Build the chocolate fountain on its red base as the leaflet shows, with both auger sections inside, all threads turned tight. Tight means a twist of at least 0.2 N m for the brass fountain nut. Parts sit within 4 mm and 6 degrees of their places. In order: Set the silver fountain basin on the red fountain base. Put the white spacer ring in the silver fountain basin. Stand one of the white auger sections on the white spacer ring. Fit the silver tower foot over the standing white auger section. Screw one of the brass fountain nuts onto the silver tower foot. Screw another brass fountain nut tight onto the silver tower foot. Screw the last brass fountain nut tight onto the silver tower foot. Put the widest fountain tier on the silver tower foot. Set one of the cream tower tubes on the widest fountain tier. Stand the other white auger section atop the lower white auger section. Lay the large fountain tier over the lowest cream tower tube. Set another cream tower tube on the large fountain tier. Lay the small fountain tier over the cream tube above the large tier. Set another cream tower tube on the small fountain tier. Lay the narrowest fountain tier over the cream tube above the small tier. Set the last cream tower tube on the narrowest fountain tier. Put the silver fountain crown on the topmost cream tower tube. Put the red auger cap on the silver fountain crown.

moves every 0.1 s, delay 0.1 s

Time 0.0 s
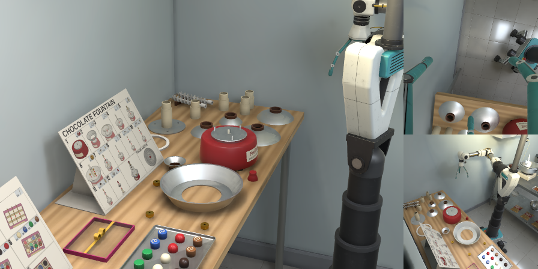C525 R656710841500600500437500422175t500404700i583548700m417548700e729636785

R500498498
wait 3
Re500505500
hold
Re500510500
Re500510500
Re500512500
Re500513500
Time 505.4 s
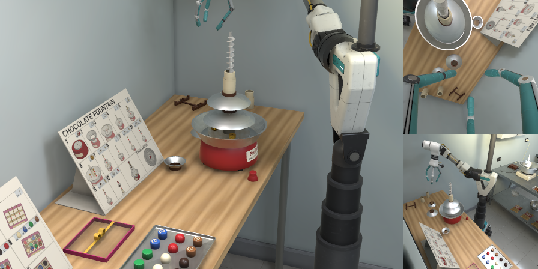C525 R511656820475597507409474533070t500459699i536521700m464521699e597613864

R494585522496523491500e487536515
R494586522496523491500e486535513
R493586523496523491500e486532510
R494586523497523490500e485529508
R494586523497523491500
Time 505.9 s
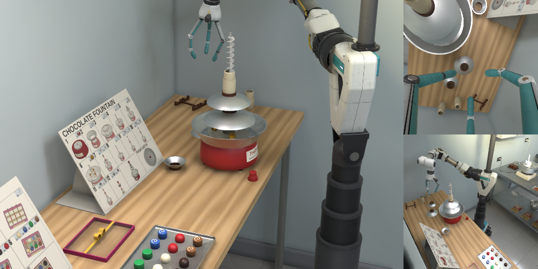C525 R508693830492599507423489563070t500459699i536521700m464521699e590627870

R494586523497523491500
R494586523497523491500
R494584523496523491500
R494579522497521492500
R495570520497519493500
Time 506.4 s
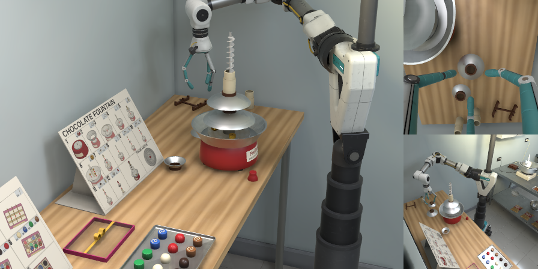C525 R506723838506600503442501582070t500459699i536521700m464521699e583633869

R497554516498515495500
R498539511499511497500
R499522506
R500511502500503500500
R501503500
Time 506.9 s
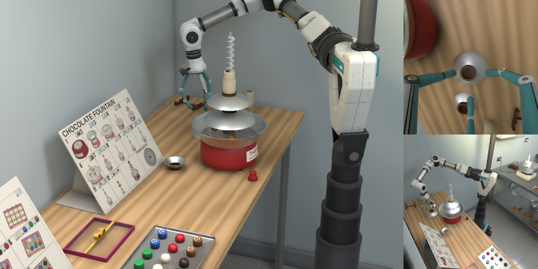C525 R505745844514599499460507591070t500459699i536521700m464521699e575638867

hold
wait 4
R501498500
hold
hold
hold
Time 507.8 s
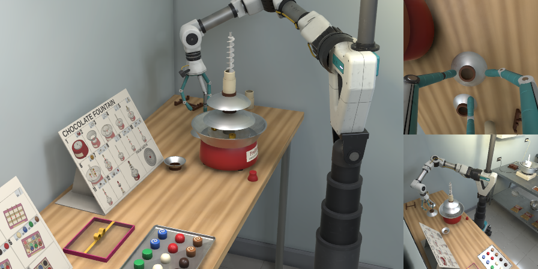C525 R505746844514599499461507592070t500459699i536521700m464521699e575639867

R502503499
R502509499
R502519498
R502527498
R502533498
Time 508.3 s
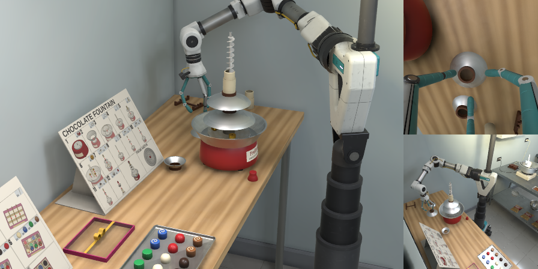C525 R505749844514599499461507592070t500459699i536521700m464521699e574639867

R502536499e489517498
R502533499
R502527499
R501518499
R501511499
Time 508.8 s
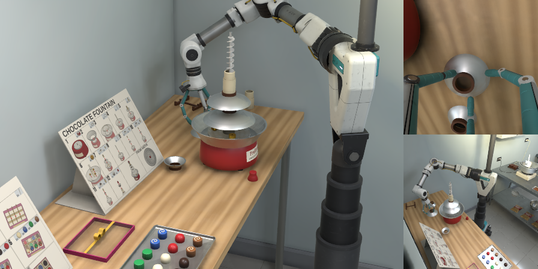C525 R505762844514599499461507592070t500459699i536521700m464521699e570644866

R501506499
hold
hold
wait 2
Rt500505500i495497500m505497500
Rt500511500i490494500m510495500
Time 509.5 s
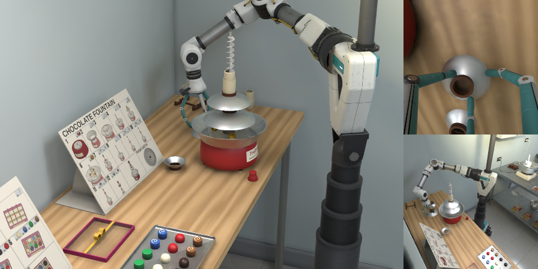C525 R505765844514599499461507592070t500459699i536521700m464520699e569645865

Rt500512500i490494500m510494500
Rt500501500i498499500m502499500
Rt500503499i496498498m506495498
Rt500504498i496498498m507493497
Rt500509498i493496498m509492497
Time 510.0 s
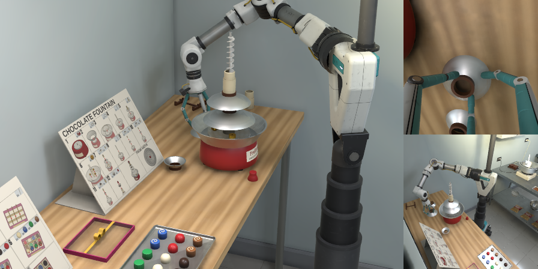C525 R505765844514599499461507592054t500465699i527516699m471518700e569645865

Rm508493499
Rt500508499m507492499
hold
Rm506490498
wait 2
R502494499
R502489499
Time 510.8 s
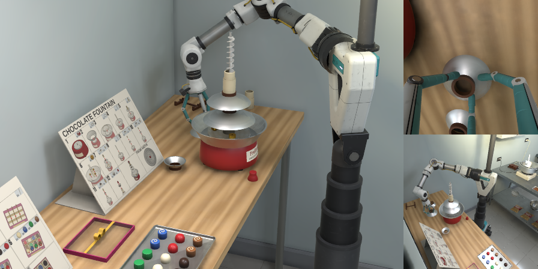C525 R505765844514599499461507592047t500467699i520512697m473519699e569645865

R501480499
R501471499
R502460498500501500500
R502450497m506489498
R503440495500502499500
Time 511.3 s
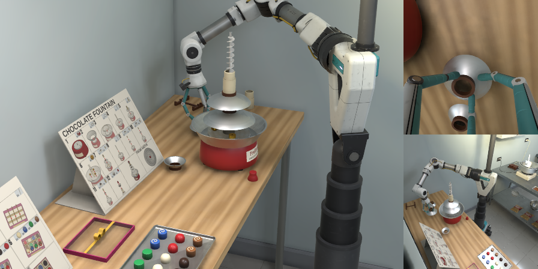C525 R505757844513599499461507592047t500467699i520512697m472518699e572642866

R504433493500503499500
R505427491500504499500e517484504
R506424489500505499500
R507423486500506499500
R508423484500508499500
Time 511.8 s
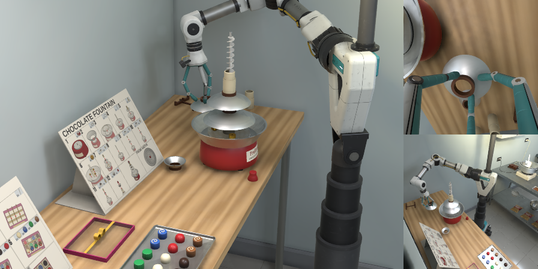C525 R506733842513599498464507593047t500467699i520512697m472518699e579636868

R509423480499509498500
R510423479499510498500
R511423478499510498500
R511424477500511499500
R511424477500511499500
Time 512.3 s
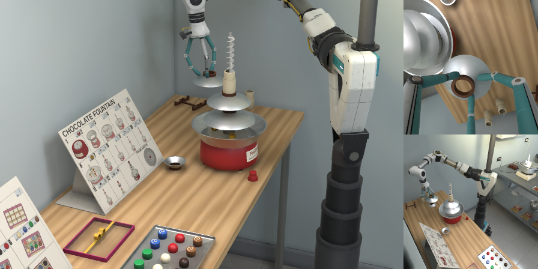C525 R509704835514599495476508597047t500467699i520512697m472518699e583626867

R511424477500511499500e505475488
R511424477499511499500
R511424477499511498500
R511424477499511498500
R511424476500511498500
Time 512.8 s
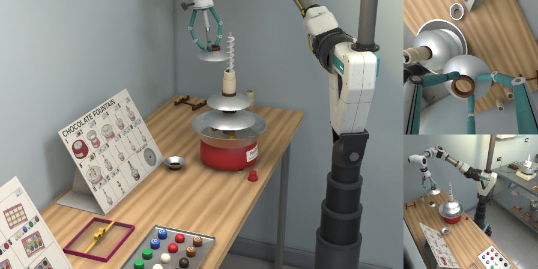C525 R512675826514599492490509599047t500467699i520512697m472518699e586615862

R512425476500511499500
R512427474499512499500
R514432471499514499500
R516440466499516499500
R519452460499519498500
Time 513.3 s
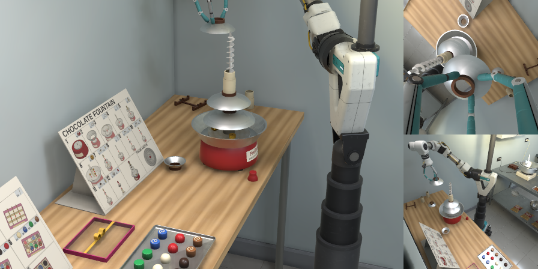C525 R517645816514598489508510599047t500467699i520512697m472518699e588600850

R521465454499522498500
R523479451499524498500
R523491449498525498500
R522502452498523498500
R520509457498521498500
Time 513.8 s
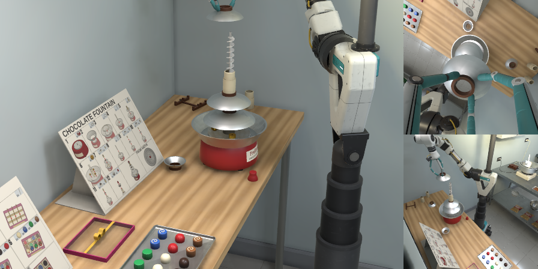C525 R523634800512598485534510593047t500467699i520512697m472518699e592594846

R516512467499516498500
R512511476499512499500
R508507485
hold
R503501497
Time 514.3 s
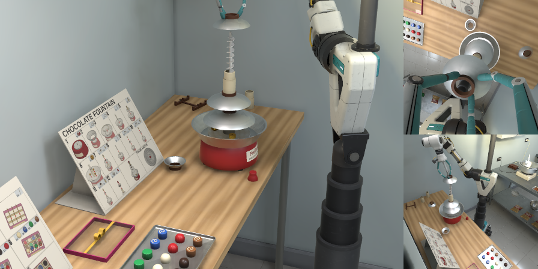C525 R529638787511598481554511584047t500467699i520512697m472518699e596592845

hold
Rm505490498
hold
hold
R501501498
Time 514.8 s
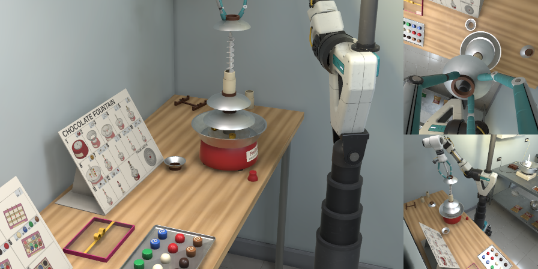C525 R529639787511597480554511583048t500467699i520512697m471517699e596592845

R501504498
R501512498
R501520499499500500500
R501528499
R501535499498500499500
